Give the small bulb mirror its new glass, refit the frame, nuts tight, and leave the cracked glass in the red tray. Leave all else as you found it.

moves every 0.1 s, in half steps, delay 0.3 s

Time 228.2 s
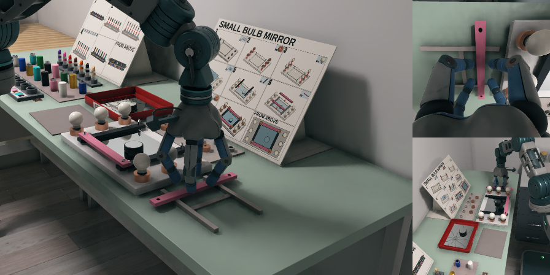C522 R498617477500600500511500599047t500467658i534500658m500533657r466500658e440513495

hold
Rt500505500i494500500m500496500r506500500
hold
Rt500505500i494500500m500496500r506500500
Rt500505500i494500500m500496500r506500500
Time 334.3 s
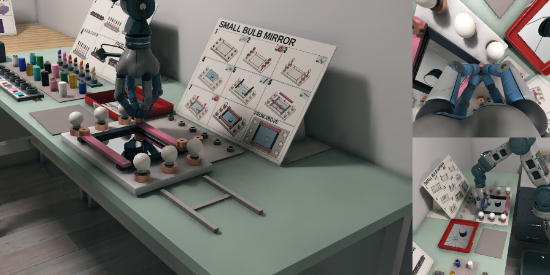C522 R462606552500600500572500569015t500483658i516500658m500517658r483500658e410495530

R500500500500382500500
R502500500500382500500e502498500
R500500500500382500500
R498500500500382500500
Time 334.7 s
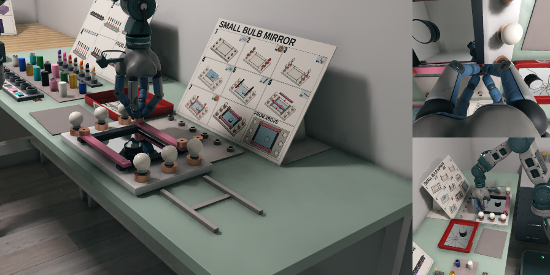C522 R462606552500600500493500600015t500483658i516500658m500517658r483500658e412494529

R500500498500384500500
R500500500500384500500
R500500500500382500500
R500500500500390500500
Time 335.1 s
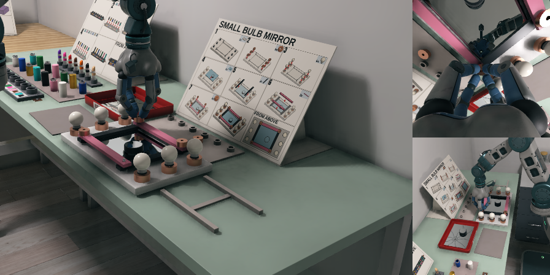C522 R462606552500600500419500559015t500483658i516500658m500517658r483500658e413493528

R500508500500432500500
R500514500500484500500
R500510500500544500500
R500508500500592500500i501500500
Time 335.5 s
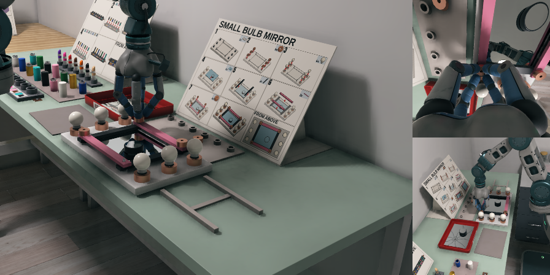C522 R462607552500600500401500490015t500483658i516500658m500517658r483500658e415492527

R500508500500616500500
R500506500500620500500r500500499
R500506500500620500500t500500499e490510512
R500508500500622500500
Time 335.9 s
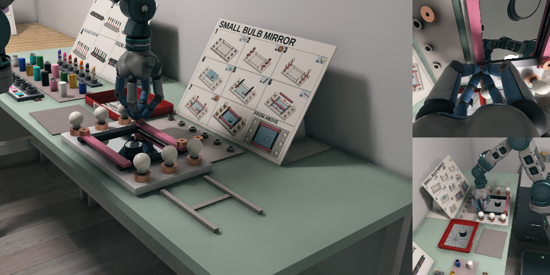C522 R462608552500600500409500542014t500483658i516500657m500517657r483500658e415493528

R498506500500622500500
R500506500500620502500
R500506500500620502500
R500506500500620500500i499500500m500499500
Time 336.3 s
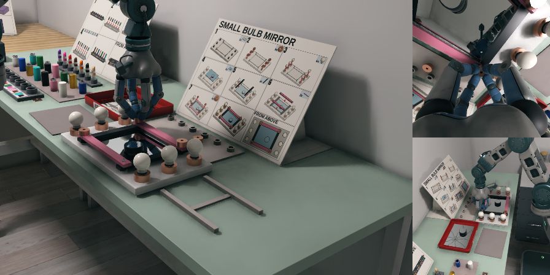C522 R462608552500600500475500597014t500483657i516500657m500517657r483500657e413494530

R500506500500620500500
R500506500500620500500
R500506500500620500500
R500506500500620500500
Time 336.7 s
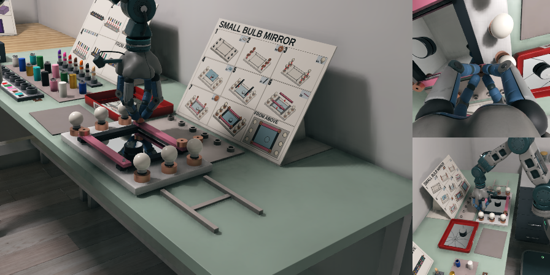C522 R462608552500600500558500582014t500483657i516500657m500516657r483500657e412495530

R500506500500620500500
R500506500500620502500e495514507
R500506500500620502500
R500506500500620500500
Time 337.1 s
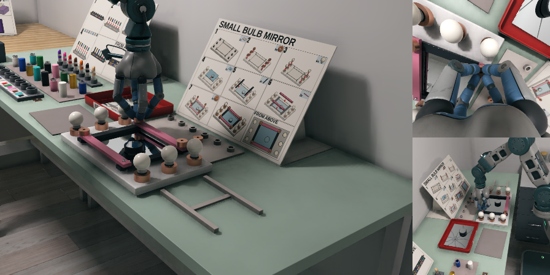C522 R462608552500600500600500508014t500483657i516500657m500516657r483500657e410496531

R500506500500620500500
R500506500500620500500
R500506500500620500500
R500506500500620500500
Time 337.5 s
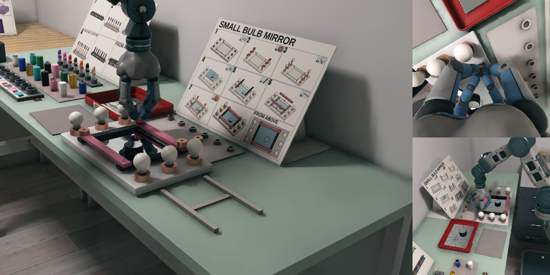C522 R462608552500600501570500429014t500483657i516500657m500516657r483500657e409498532

R500506500500622500500
R498506500500622500500
R498506500500620500500
R500506500500612500500m500499499
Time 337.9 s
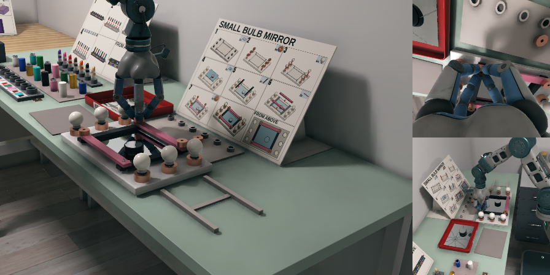C522 R462608552500600500490500401014t500483657i516500657m500516657r483500657e408498532

R500506500500572500500
hold
Rm500499500
hold
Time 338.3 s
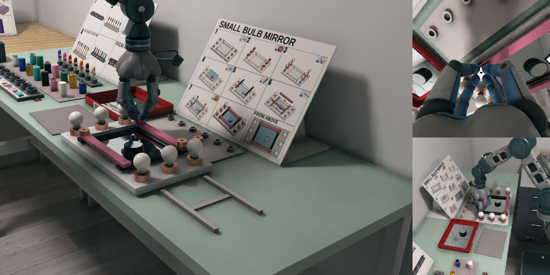C522 R462608552501600500426500433014t500483657i516500657m500516657r483500657e407499532

hold
R500498500m500499500
R500492500500494502500t500499500m500501500r499500500
R500492500500454502500t500499500
R500496500500410500500i502500500e496500501
R500500500500388500500m500501500
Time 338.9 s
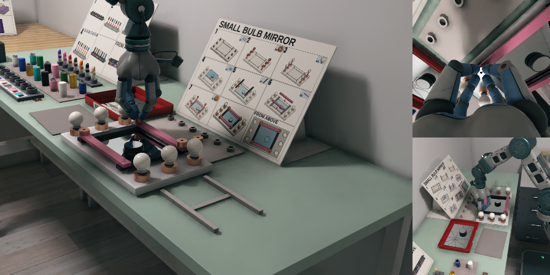C522 R462607552501600500425500433014t500483657i516500657m500516657r483500657e407498532

R498500500500382500500i502500500
R502500500500382500500m500501500
R502500500502382500500i501500500
R500500500500382500500
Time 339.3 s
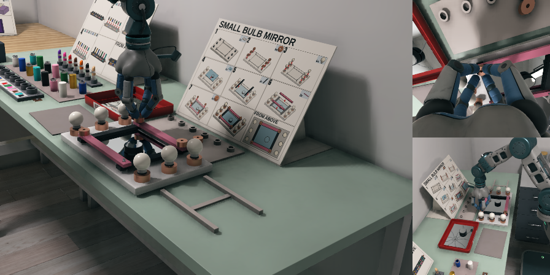C522 R461607552500600500482500402016t500482657i517500657m500517657r482500657e407498532

R500500500500382500500
R500500500500382500500
R500500498500384500500
R500500500500384500500
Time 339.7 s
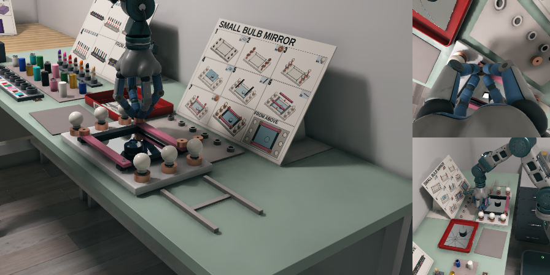C522 R462607552500600500564500423017t500482657i518500657m500518657r482500657e409497531

R500500500500382502500e502502500
R500500500500382502500
R500500500500382500500
R500500500500382500500
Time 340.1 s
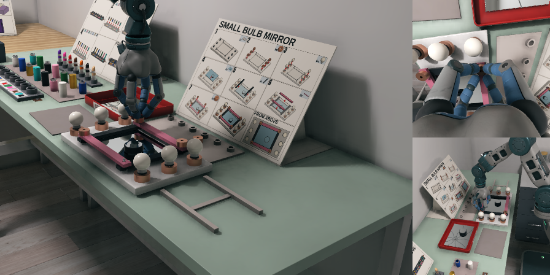C522 R462607552500600500600500500017t500482657i518500657m500518657r482500657e410496531

R500500500500384500500
R500500500500384500500
R500500500500382500500
R500500500500382500500
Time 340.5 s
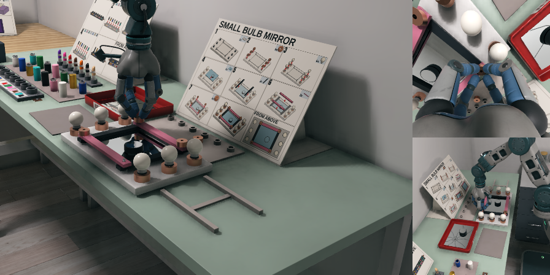C522 R462607552499600500564500577017t500482657i518500657m500518657r482500657e411495530

R500500500500382500500
R500500500500384498500
R500500500500384500500
R500500500500382500500
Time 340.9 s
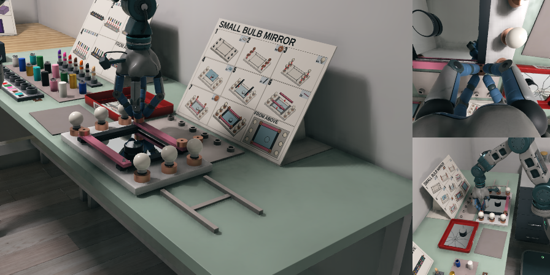C522 R461607552499600500482500598017t500482657i518500657m500518657r482500657e412494529

R500500498500382500500e501498496
R500498500500382500500
R500500500500390500500
R502510498500432500500
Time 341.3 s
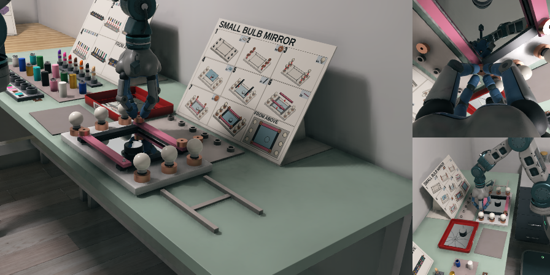C522 R462607552500600500413500549017t500482657i518500657m500518657r482500657e414493528

R500518498500484500500
R498512502500544500500
R498508502500594500500t500499501
R500508502500616500500m500501501r499500501
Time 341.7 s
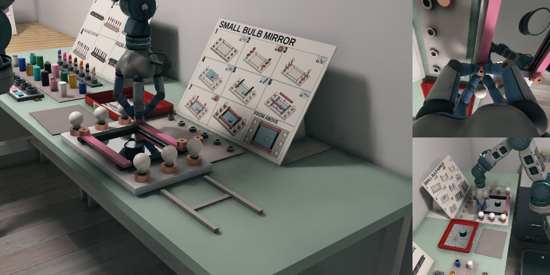C522 R462608552500600500401500489017t500482657i518500657m500518657r482500657e415493528

R500506500500620500500
R500508500500620500500
R500508502500620500500
R500508502500620500500r499500501
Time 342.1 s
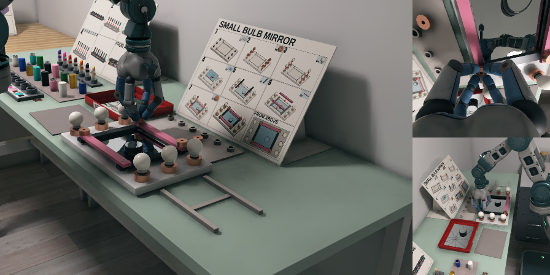C522 R462608552500600500414500552018t500481658i519500657m500518657r482500657e414494529

R500508502500620500500m500501501e494510511
R500506500500620502500e493512509
R500508500500620502500r498500502
R500508500500620500500
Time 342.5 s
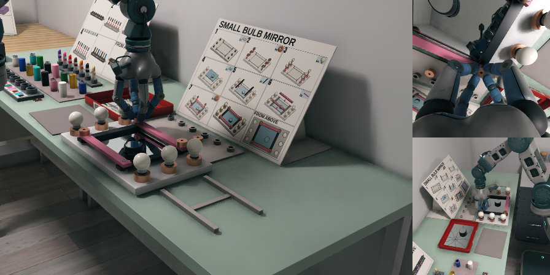C522 R462608552500600500485500599018t500481658i519500657m500518657r482500657e413495530

R500508500500620500500t500501500i499500501
R500508500500620500500
R500508500500620502500
R500508500500620502500i499500500
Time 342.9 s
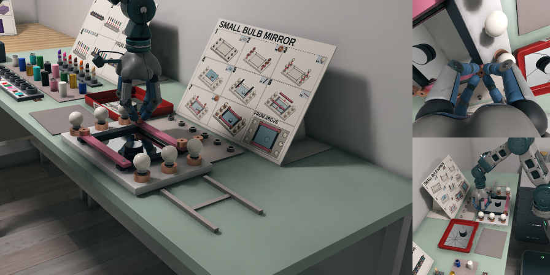C522 R461608552500600500566500575018t500481658i519500657m500518657r482500658e411496531

R500508500500620502500t500501499m500501501
R500508500500620500500i499500499
R500508500500620500500
R500508500500620500500r499500500
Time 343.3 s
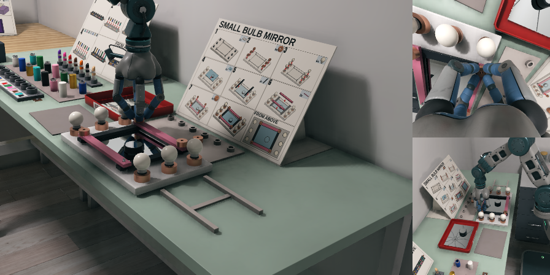C522 R462608552500600500600500497018t500481658i518500658m500518658r482500658e410497531

R500508500500620500500
R500508500500620500500r499500500e493512505
R500508500500620500500
R500508500500620500500m500501500
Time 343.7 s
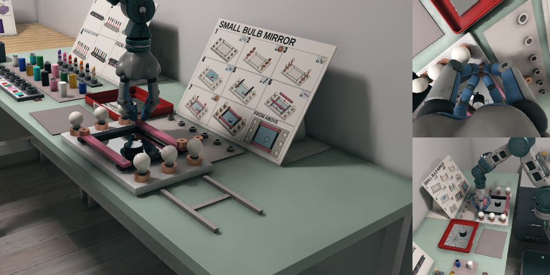C522 R462608552500600500562500422018t500481657i518500658m500518658r481500658e409498532

R500508500500620500500
R498508500500620500500
R498508500500612500500t500501500
R498508500500572500500
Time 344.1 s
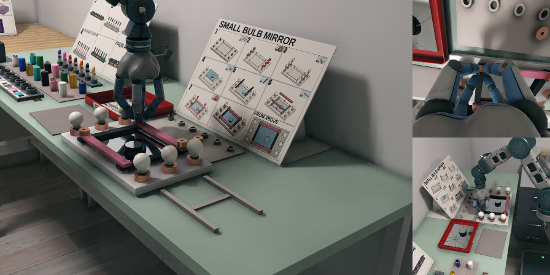C522 R462608552500600500480500402018t500482657i518500658m500519658r481500658e408499532

R498508500500528500500
Ri499500499
R500506500500502500500
Rt500494500i506500499m500506500r494500500
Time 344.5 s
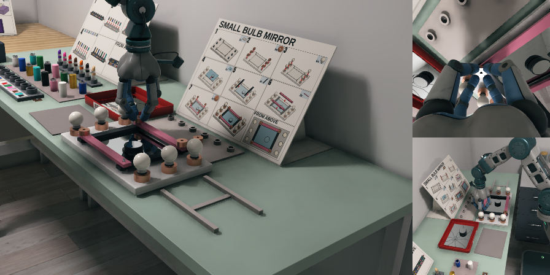C522 R462608552500600500425500434018t500482657i519500658m500519658r481500658e408499533

R498502500t500490500i509500499m500510500r490500500
R498496500500494500500t500490500i510500500m500510500r489500500
R500492500500452500500t500496500i505500501m500505500
R498494500500408500500i501500501m500501500r493500501
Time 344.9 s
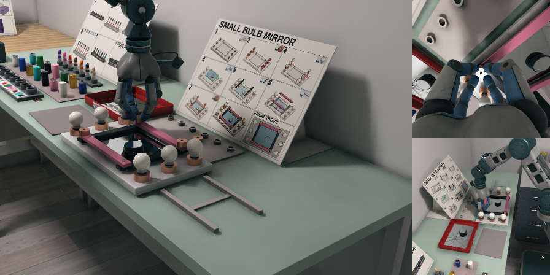C522 R462609552500600500425500434028t500477657i523500657m500523657r478500657e408499532

R500498500500386500500t500501500m500498500
R500498500500382500500t500501500r500500501
R500498498500382500500r503500500e500500500
R500500500500382500500
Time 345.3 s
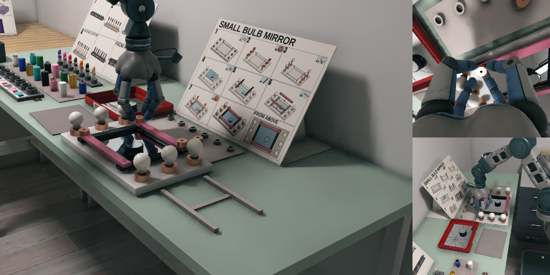C522 R462607552500600500472500404036t500473657i527500657m500528657r470500657e408498532

R500500500500382500500
R502500500500382500500
R502500500500382500500r501500500
R500500500500382500500
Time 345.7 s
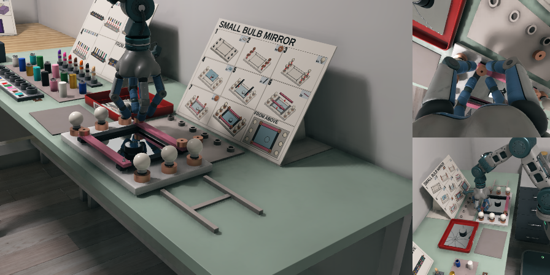C522 R461607552500600500556500417034t500473657i527500658m500527657r472500657e408497532

R500500500500382500500
R500500500500382500500
R500500500500382500500
R500500500500382500500
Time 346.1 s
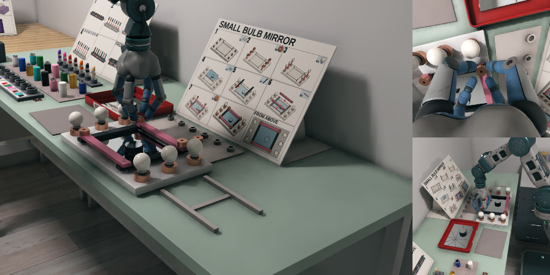C522 R462607552500600500600500490034t500473657i527500658m500527657r473500657e410496531

R500500500498382502500e504502501
R500500500498382500500
R500500500500382500500
R500500498500382500500
